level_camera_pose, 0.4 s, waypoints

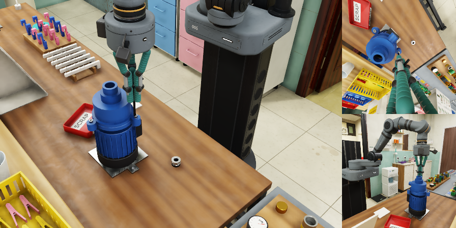R -82 507 671, -2 100 -1, 78 2 62, 4. Base. Camera 732, 1 64 77, 100 -1 0
R480627418498600499578502562004 B500500500

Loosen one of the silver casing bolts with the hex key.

R480628418500600500493500600000
